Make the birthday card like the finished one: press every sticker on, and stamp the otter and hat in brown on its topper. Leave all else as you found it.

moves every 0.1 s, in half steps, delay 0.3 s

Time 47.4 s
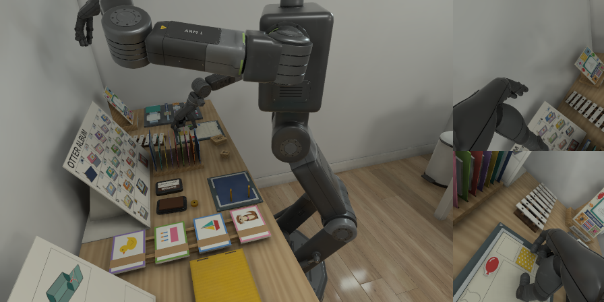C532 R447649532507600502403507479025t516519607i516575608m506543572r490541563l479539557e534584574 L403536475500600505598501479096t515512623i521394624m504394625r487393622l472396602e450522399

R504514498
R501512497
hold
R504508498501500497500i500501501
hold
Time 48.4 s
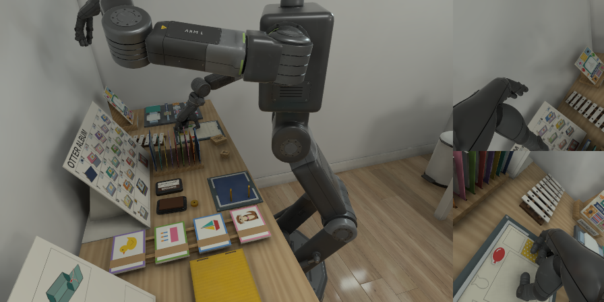C532 R450651533513599502403513479024t516520607i517574607m506543574r490541566l479539559e534583574 L403536475500600505598501479096t515512623i521394624m504394625r487393622l472396602e450522400

R479472554500562504500i500499499e504502498
R479482551501564506500e498510492
R480490549503566505500e493518486
R481494546503566505500
R481494546503566505500
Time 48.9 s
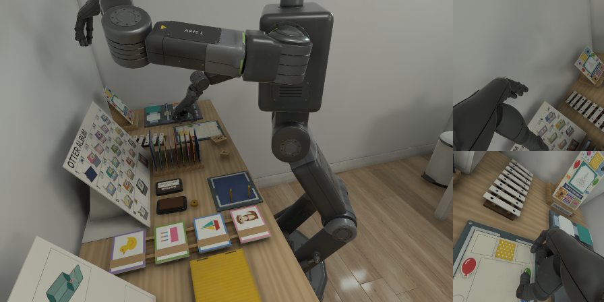C532 R445644544510599497403510520025t516519607i516575608m506543574r490541566l479539559e535583575 L403535475500600506598502479096t515512623i521394624m504394625r487393622l472396602e450522399

R483496545505566504500
R483496545505566504500
R481496546506566503500
R478498550506566503500
R478498552506564503500
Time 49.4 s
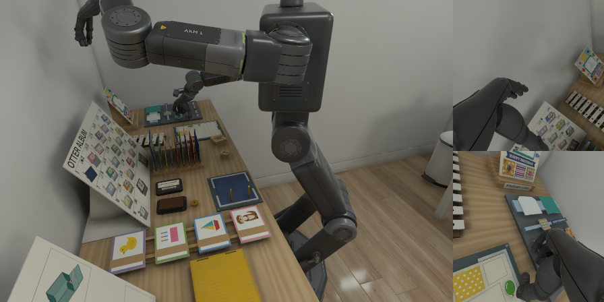C532 R440643556504600496429506570025t516519607i516575607m506543574r490541566l479539559e530590568 L403536475500600505598501479096t515512623i521394624m504394625r487393622l472396602e450522399

R478498552505556502500
R479496547505542502500
R488496529504524500500
hold
hold
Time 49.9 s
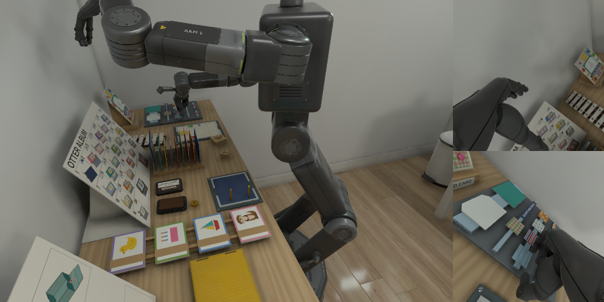C532 R434643570500600499473501596025t516519607i516575607m506543574r490541566l479539559e519594560 L403536475500600505598501479096t515512623i521394624m504394625r487393622l472396602e450522399

hold
hold
hold
R495512496
R490526494
R493528495e491502491
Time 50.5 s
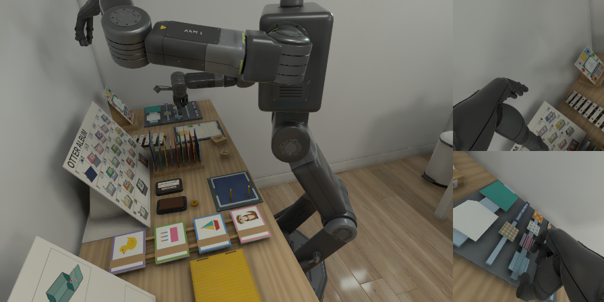C532 R433643571500600500476500597025t516519607i516575607m506543574r490541566l479539559e518594559 L403536475500600505598501479096t515512623i521394624m504394625r487393622l472396602e450522399

R496516497
R500506500
R502504499
hold
Rt501500500
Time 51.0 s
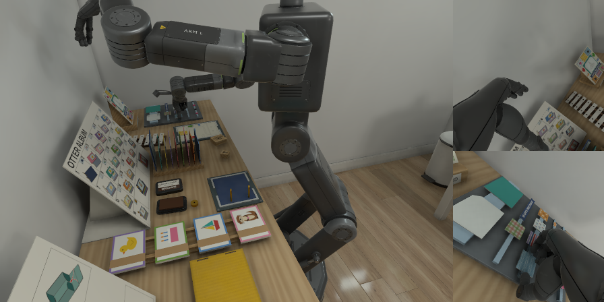C532 R431648571500600500476500597024t516519607i516574607m506543574r490541566l479539559e516594558 L403536475500600505598501479096t515512623i521394624m504394625r487393622l472396602e450522399

Ri500500501
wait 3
Rt500504500i500496501
hold
Ri501495501
Rt500499500i501495501
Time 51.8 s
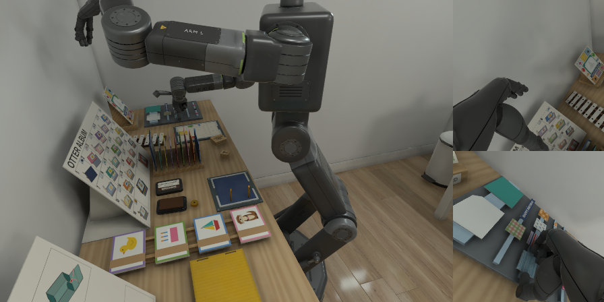C532 R431649571500600500476500597024t517520606i517574607m506543574r490541566l479539559e516594558 L403536475500600505598501479096t515512623i521394624m504394625r487393622l472396602e450522399

Rt500499500i500500501
R503502496t500502499i500498499m500500499r500500499l500500499
Rt500504499i500498499m500500497r500500497l500500497
Rt500505499i500497499l501500497
R503496496m500500497r500500497
R503484494t500503499m500500497r500500497l501501498
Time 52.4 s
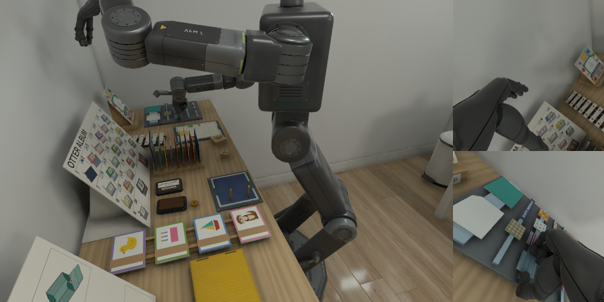C532 R431649571500600500476500597020t517522606i517570607m506544573r490541564l478539558e516594558 L403536475500600505598501479096t515512623i521394624m504394625r487393622l472396602e450522399

R508476480m500500497l500500498
R515472459m500500497r500500497l500500498
R521478433
R528486411m500501498r499501498l500501499
R528494402
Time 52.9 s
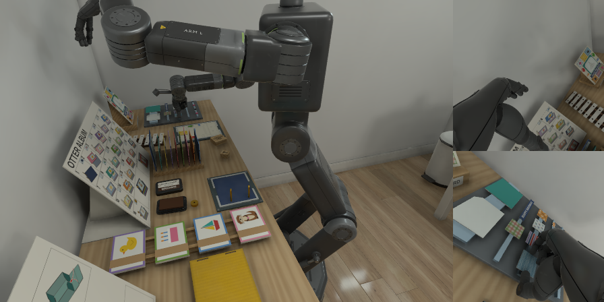C532 R432645567500600500476500597020t517522607i517570608m506544568r490541560l479540554e517595558 L403536476500600505598501479096t515512623i521394624m504394625r487393622l472396602e450522399

R528500406e501520472
R523508423
R518516443
R513516464
R507506483
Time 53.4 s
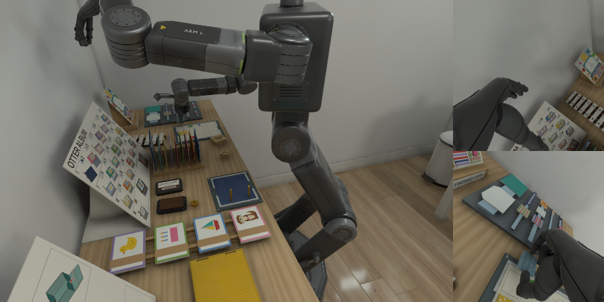C532 R439644545500600500476500597020t517522607i517570608m506545566r490541558l478541553e518600552 L403536475500600506598501479096t515512623i521394624m504394625r487393622l472396602e450522399

hold
hold
hold
R499502498503500492500
R497508499502500483500
R497512499504500478500
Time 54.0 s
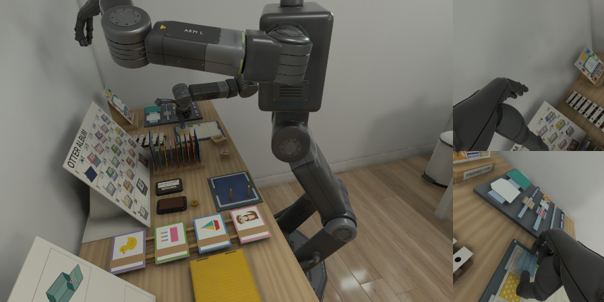C532 R440647541500600500476500597020t517522607i517570608m506545566r490541558l478541553e519601549 L403536475500600505598501479096t515512623i521394624m504394625r487393622l472396602e450522399

R499512498504500478500
R501512497
R501510497502500495500
R502508499
R502504499
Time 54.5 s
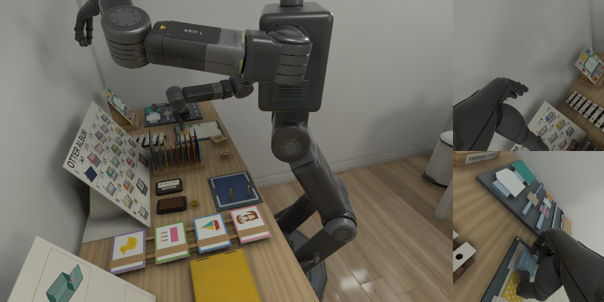C532 R440650541516599503476501597020t517522607i517570608m506545566r490541558l478541553e512601545 L402536475500600505598501479096t515512623i521394624m504394625r487393622l472396602e450522399

hold
hold
hold
Rt500501499i501498499
Rt501500500i500499500
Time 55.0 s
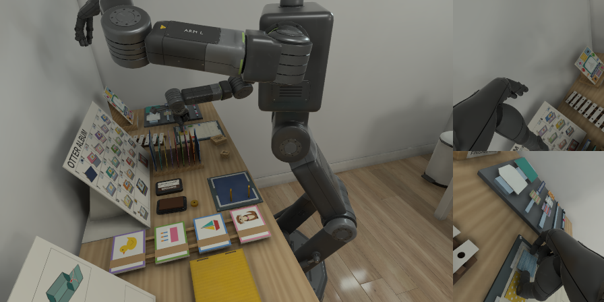C532 R440651541516599503476501597020t517522607i517570608m506545566r490541558l478541553e512601545 L403536475500600506598501479096t515512623i521394624m504394625r487393622l472396602e450522399

Rt500499500i500501500
Rt499498500i499502500
Rt499497500i499503500
Ri499503500m500499504r500499503l500499502
Ri500502500m500499505r500499504l500499504
Rm500500506r500500504
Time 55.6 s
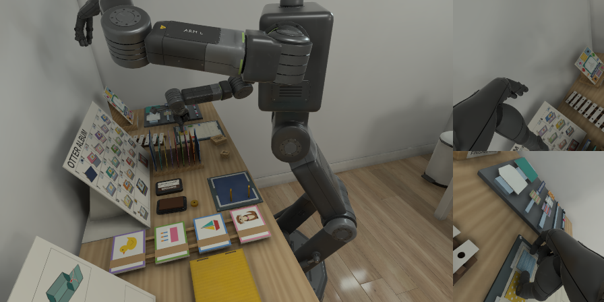C532 R440651541516599503476501597022t517521607i517572608m506545566r490541558l478541553e512601545 L403536475500600506598501479096t515512623i521394624m504394625r487393622l472396602e450522399

R502492499m500500504r500501503l501499504
R502484499m500500503r500500502l501500502
R504480491496500505500r500500502l501500502
R507486478486500512500r500500502
R513494468479502516500r500500502
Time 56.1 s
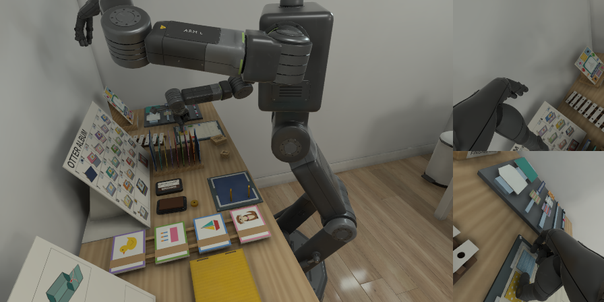C532 R440651541516599503476501597025t517519607i517574608m506544573r490541563l478539558e512601545 L403536475500600506598501479096t515512623i521394624m504394625r487393622l472396602e450522399

R513498464476502519500r500499501
R512502471481502515500
R506508486490500507500
R502514495
R499514498e499498503
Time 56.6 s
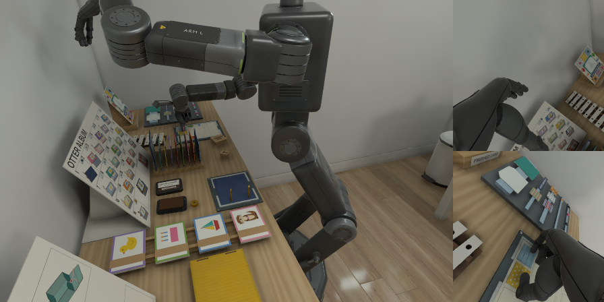C532 R442649535505599489476512596025t517519607i517574608m506544574r490540566l479539560e519604546 L403536475500600506598501479096t515512623i521394624m504394625r487393622l472396602e450522399

R501510497
hold
hold
hold
R500488504i500502502
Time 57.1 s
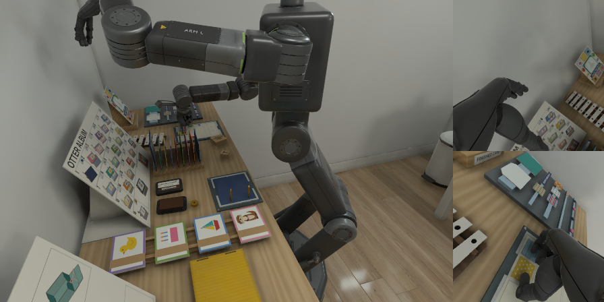C532 R442651534503599487476513596025t517519607i517573606m506544574r490540566l479539560e520603547 L403536475500600506598502479096t515512623i521394624m504394625r487393622l472396602e450522399

R498472517i499502503
R489458548503500501500
R484458574505500502500i500499500
R478468597508500503500i500499499
R475482608508500503500
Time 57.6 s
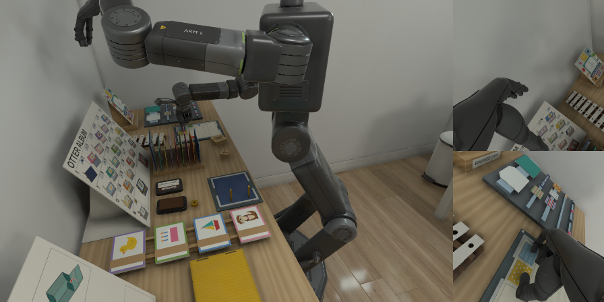C532 R441647538503599487476513596026t517519607i516575609m506544574r490540566l479539560e519602549 L402536475500600505598501479096t515512623i521394624m504394625r487393622l472396602e450522399

R473492613510500502500e494468539
R474496615511500503500
R475496608511500503500
R477496602511500503500
R482496582
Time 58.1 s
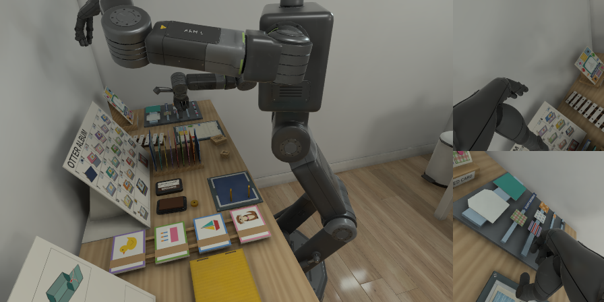C532 R434643565502600495476506597025t517519607i516574608m506544574r490540566l479539560e518595559 L403536475500600505598501479096t515512623i521394624m504394625r487393622l472396602e450522399

R486496559
R493496531503500501500
R498496510
hold
hold
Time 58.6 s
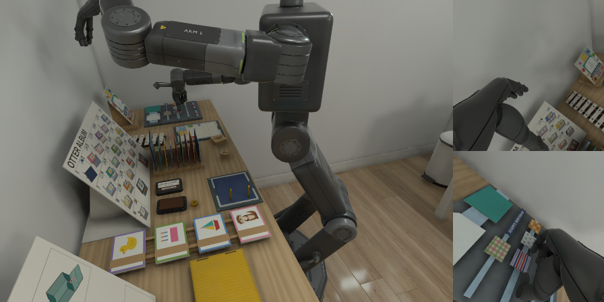C532 R429643585500600499476501597025t517519607i516574608m506544574r490540566l479539560e515590562 L403536475500600505598501479096t515512623i521394624m504394625r487393622l472396602e450522399

hold
hold
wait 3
R495512496
R492526493
R493528495
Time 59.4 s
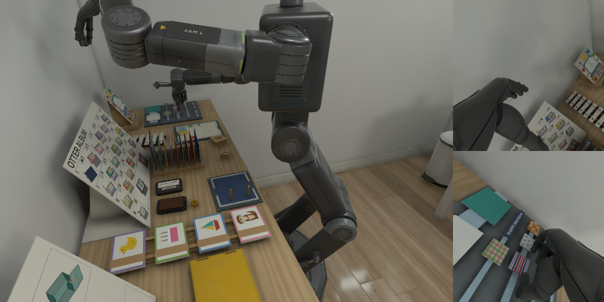C532 R430643585500600500476500597025t517519607i516574608m506544574r490540566l479539560e515590562 L403536475500600505598501479096t515512623i521394624m504394625r487393622l472396602e450522399

R498518496
R501508497
hold
R504502498
hold
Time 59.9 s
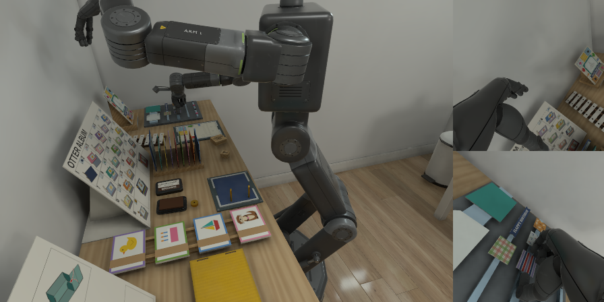C532 R428648584500600500476500597025t517519607i516574607m506544574r490540566l479539560e514592559 L403536475500600505598501479096t515512623i521394624m504394625r487393622l472396602e450522399

hold
Rt500505500i500495501
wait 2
R503502496t500497500i501495501
Rt499499499i500498499
Rt500501499i501497499m500500497r500500497l500500498
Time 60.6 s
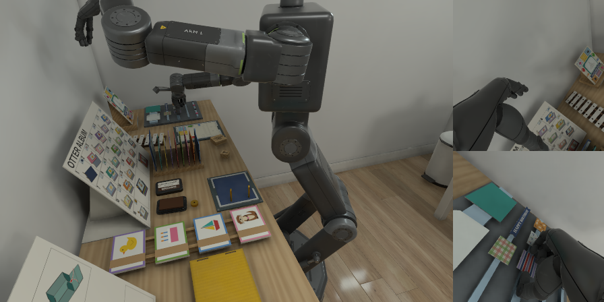C532 R428648584500600500476500597020t517522607i517570607m506544574r490540566l479539560e514592559 L403536475500600505598501479096t515512623i521394624m504394625r487393622l472396602e450522399

R503496494i500498499l500500497
R507484492t500503500i500497500m500500497r500500497
R519476484t500503499i500496499m500500497r500500497l501501497
R537474467i501495499m500500497r500500497e534500518
R556480448m500500497r500500497l501501498
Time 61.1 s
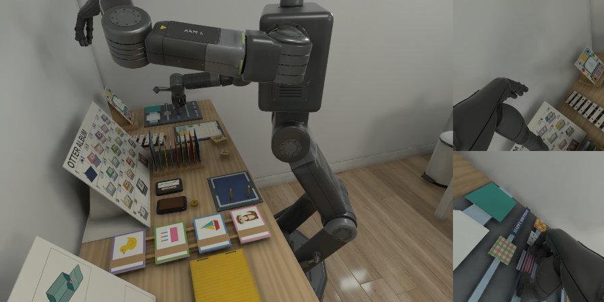C532 R428648584500600500476500597020t517521607i517570607m506544571r490540563l479539557e514592559 L403536475500600505598501479096t515512623i521394624m504394625r487393622l472396602e450522399

R572486435m500500497r500501498l500500498
R579492427
R582494423
R581496422500500500500m500501499r500501499l500501499
R583498421e553512502
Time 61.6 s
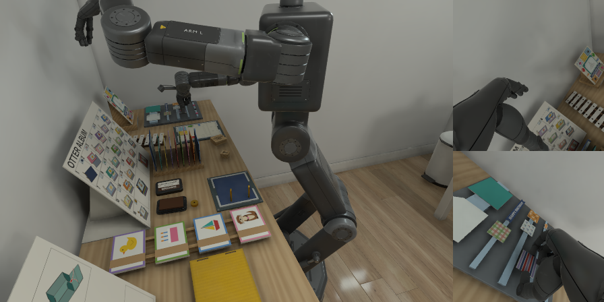C532 R440644573500600500476500597020t517522607i517570608m506544567r490540560l479540554e527594563 L403536475500600505598501479096t515512623i521394624m504394625r487393622l472396602e450522399

R582498423e547510500
R584498423e547512496
R580498424e545514490
R576504429e540514486
R563510440e533514485
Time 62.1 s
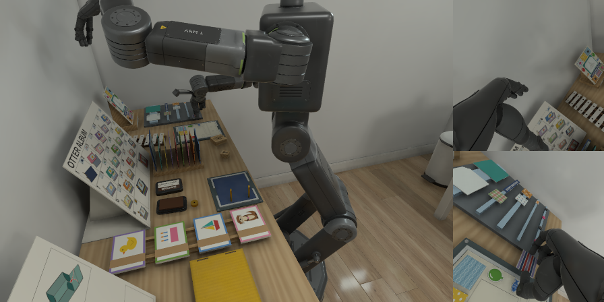C532 R460644554499600500476500597020t517522607i517570608m506545565r490541559l478541553e540597563 L403536475500600505598501479096t515512623i521394624m504394625r487393622l472396602e450522399

R547516455
R528514472
R513508486
hold
hold
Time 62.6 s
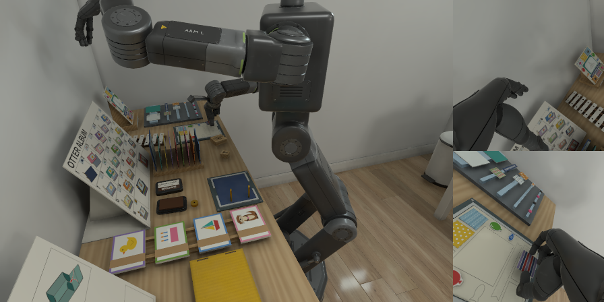C532 R476646540500600500476500597020t517522607i517570608m506545565r490541559l478541553e548601560 L403536475500600506598501479096t515512623i521394624m504394625r487393622l472396602e450522399

hold
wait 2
R502510499502500495500
R502522499503500492500
R501524497
R501518497501498497500
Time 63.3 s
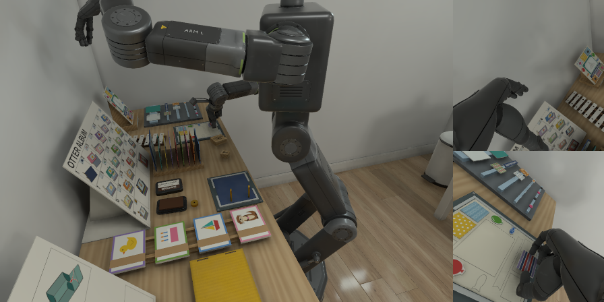C532 R477647539500600500476500597020t517522607i517570608m506545565r490541559l478541553e548601559 L403536475500600505598501479096t515512623i521394624m504394625r487393622l472396602e450522399

R502510499
R502504499
hold
hold
Rt499501499i500497499
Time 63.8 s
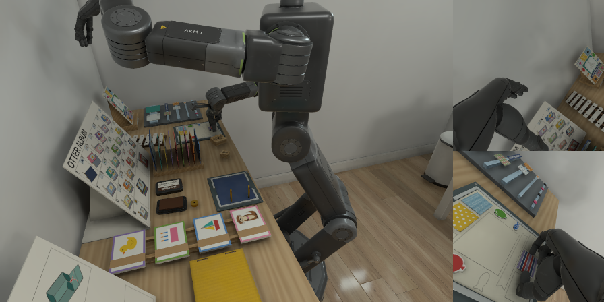C532 R477652539504600501475500597020t517522607i517570608m506545565r490541559l478541553e547602558 L403536475500600505598501479096t515512623i521394624m504394625r487393622l472396602e450522399

Rt500500499i500499500
Rt500499500i500501500
Rt500498500i500502500
Rt500497500i500503500
Ri500504500
Rt500499500
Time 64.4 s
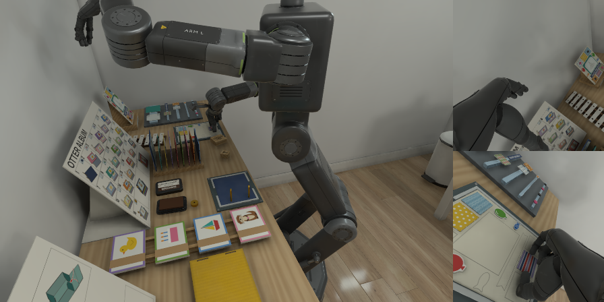C532 R477652539504600501475500597022t517521607i517570608m506545565r490541559l478541553e547602558 L403536475500600505598501479096t515512623i521394624m504394625r487393622l472396602e450522399

Ri499503501
R501492497
R501484497i499502501
R503482492496500500500i500502500m500500501r500500501l500500501
R507486478488500502500i500500499m500499505r500500502
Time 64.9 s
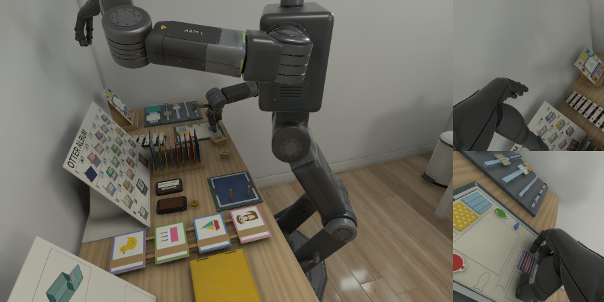C532 R477652539504600501475500597026t517519607i517574608m506545565r490541559l478541553e547602558 L403536475500600505598501479096t515512623i521394624m504394625r487393622l472396602e450522399

R510492468483502502500t499501500m500499507l501497503
R512494462480502501500r500500502l501498503
R509498470484500499500m500500504r500500502l500499503
R505506484r500500502l500500502
R502514495r500500502l500500502
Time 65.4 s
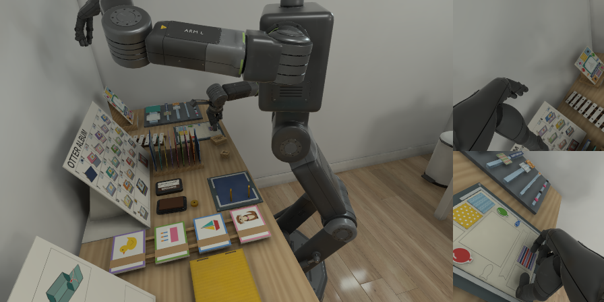C532 R479649534503600491476510597025t516519607i516575607m506544572r490541561l479539555e549602557 L403536475500600505598501479096t515512623i521394624m504394625r487393622l472396602e450522399

R501514497r500500502e502498504
R501510497r500500502l500500502
R503506496498500501500
Ri500500502r500499501
Rr500499501
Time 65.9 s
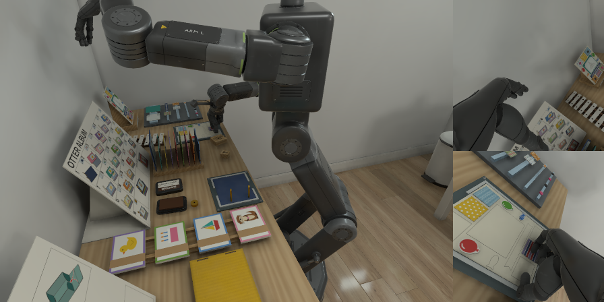C532 R479651532503599488476513596024t516520607i517574606m506544574r490541564l478539558e550602557 L403535475500600506598502479096t515512623i521394624m504394625r487393622l472396602e450522399

hold
R503504496i499501503r500500501
R503490496
R503478496
R501480497
Ri500499499
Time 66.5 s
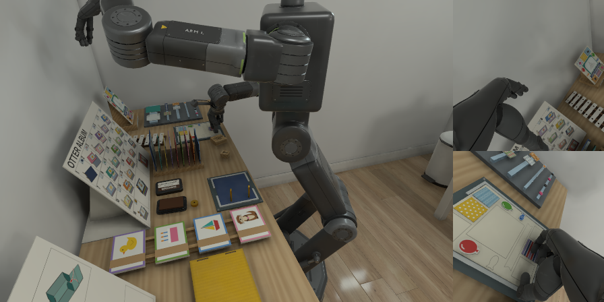C532 R479651532502599487476513596024t516520607i516574608m506544574r490540566l478539559e550602557 L403536475500600506598501479096t515512623i521394624m504394625r487393622l472396602e450522399

hold
R502496499
Ri500500499
R499488503t501505500i501494500
R497472506t501510500i501489500
R485466528503494501500t500501499i500498499
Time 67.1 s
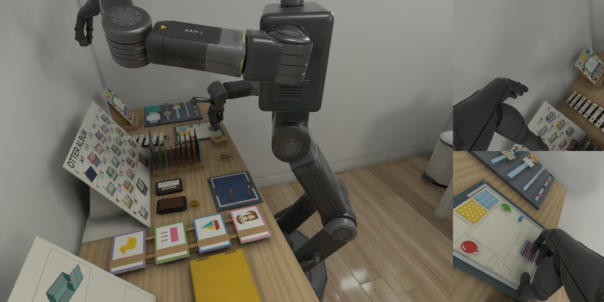C532 R479648532503599486476514596024t516520607i516574608m506544574r490540566l478539559e549602557 L403536475500600505598501479096t515512623i521394624m504394625r487393622l472396602e450522399

R472476560504488500500t500502499i500498499m500500497r500500497l501501498
R462488587505482502500i500497500m500500501r499500500l501500500
R458494601505476502500t501502500r500500501e505442561
R453496605506470503500t501503500e505438561
R453496608509466504500t500504501e505438554
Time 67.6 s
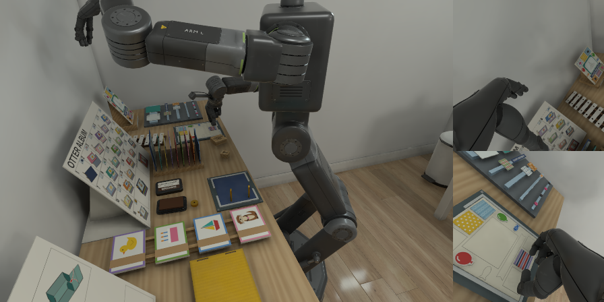C532 R475643540504599488471512595016t517525606i517568607m506544572r490541565l479539558e548597564 L403536475500600506598501479096t515512623i521394624m504394625r487393622l472396602e450522399

R452496606510466506500t500504500i500499500e505442545
R453496605508468507500t500500499i501498499m500500499r500500499
R453496605507470505500t501501498i501496498m500500497r500500497l500500498
R457496599505474506500t500499500i500499500m499500500r499500500l500500501
R462496587505480504500t500502500i500498500m500500499r499500500l500500499
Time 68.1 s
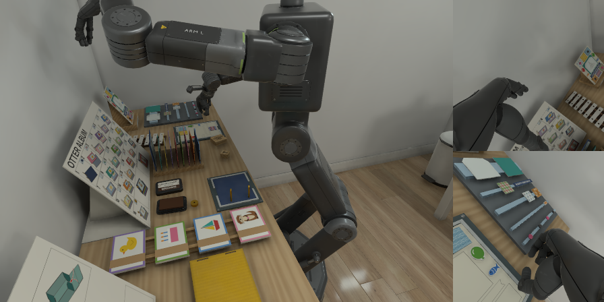C532 R463643567503600496446505584009t517530606i518564608m507544574r490540566l479539559e549582577 L403536475500600505598501479096t515512623i521394624m504394625r487393622l472396602e450522399

R472498567505486504500t500501501i500502501m500500502r500500502l500500501
R481498541502492504500m500500501
R493498517
Ri499501500
hold
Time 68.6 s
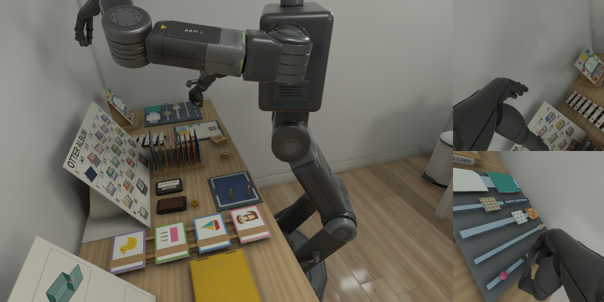C532 R453643590500600500432500573007t518531606i518562607m506543574r490540566l479539559e547577580 L403536476500600505598501479096t515512623i521394624m504394625r487393622l472396602e450522399

hold
R498512492
R494522489
R496524488
R500516496502500499500
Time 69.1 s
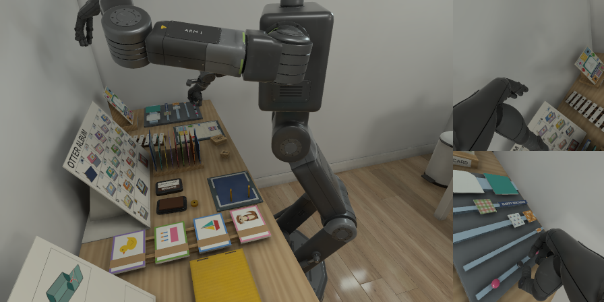C532 R452643591500600500431500572008t518531606i518563608m506543574r490540566l479539559e547577580 L403536475500600506598501479096t515512623i521394624m504394625r487393622l472396602e450522399

R503510496
R502502499
hold
R502498499
hold
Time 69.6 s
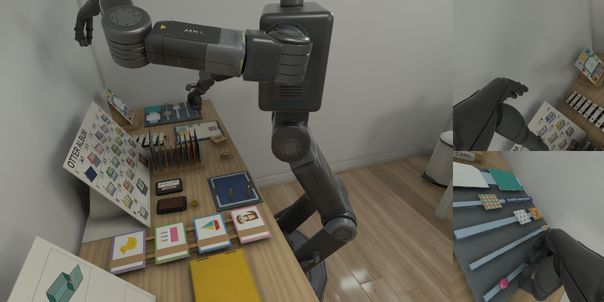C532 R452648590500600500431500572008t518531606i518563608m506543574r490540566l479539559e546580578 L403536475500600505598501479096t515512623i521394624m504394625r487393622l472396602e450522399

hold
Rt500505500i501495500
hold
Ri501495500
Ri500495500
Rt500499500i499500500
Rt500499499i500498498m500500499r500500499
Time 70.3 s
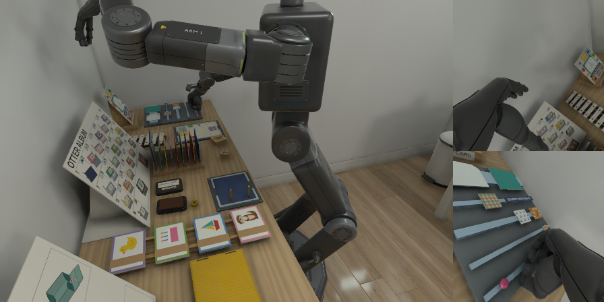C532 R452648590500600500431500572001t518535606i518559608m506543574r490540566l479539559e546580578 L403536475500600505598501479096t515512623i521394624m504394625r487393622l472396602e450522399

Rt500500498i501497497m500500497r500500497l500500498
Rt500502498i501495498l501500497
Rt500502500i500497500m500500497r500500497
Rm500500497r500500497l501501497
R500490496t500502499m500500497r500500497
R500480491m500500497
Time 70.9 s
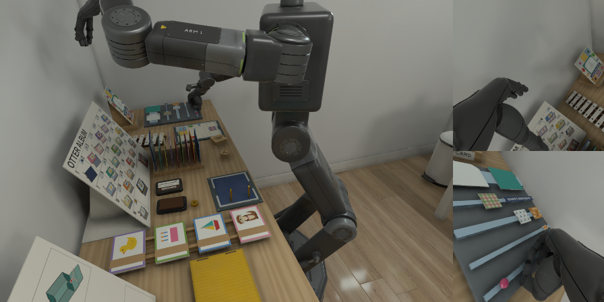C532 R452648590500600500431500572002t518534606i519557607m506543571r490540563l479539557e546580578 L403536475500600505598501479096t515512623i521394624m504394625r487393622l472396602e450522399

R494472471t500503499r500501498l500501499
R488474443
R482482413r499501500
R475488391m500500501e467538472
R473494383
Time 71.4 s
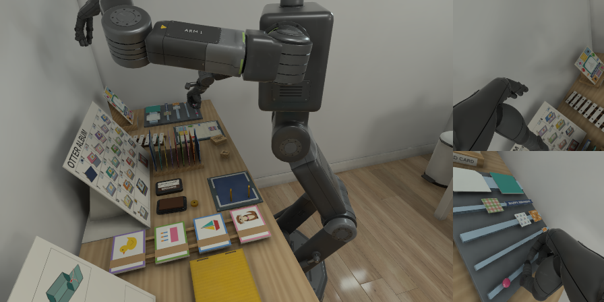C532 R450645585500600500431500572001t517534606i518557608m506543567r490541560l479541554e545581577 L403536476500600505598501479096t515512623i521394624m504394625r487393622l472396602e450522399

R471496380
R475498382500498500500
R476500389
R480506405
R484514425
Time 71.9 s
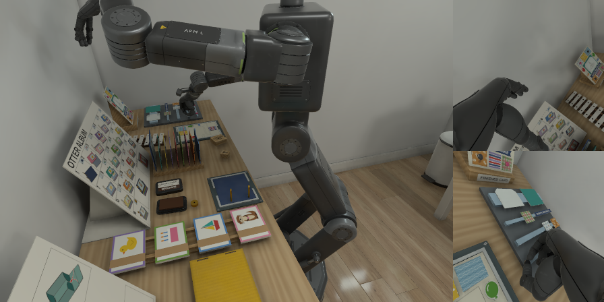C532 R444643556500600500431500572001t517534606i518557608m506543568r490541560l479541554e535592567 L403536475500600505598501479096t515512623i521394624m504394625r487393622l472396602e450522399

R490514455e479514477
R499508480
hold
hold
hold
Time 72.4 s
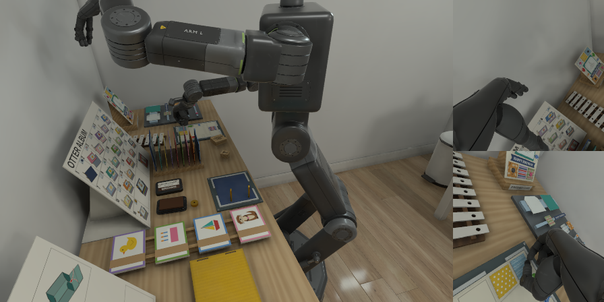C532 R440646541500600500431500572001t517534606i518557608m506543568r490541560l479541554e528598559 L403536475500600506598501479096t515512623i521394624m504394625r487393622l472396602e450522399

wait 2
R500510500
R502522504
R504526503
R502516499
R501510497
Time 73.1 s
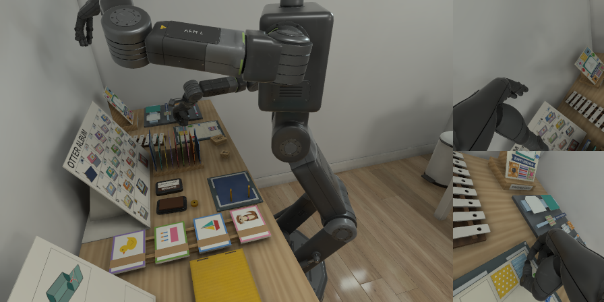C532 R440648541500600500430500572001t517534606i518557608m506543568r490541560l479541554e529599559 L403536475500600506598501479096t515512623i521394624m504394625r487393622l472396602e450522399

hold
hold
hold
Rt500501499i500498499
Rt501500500i500499500
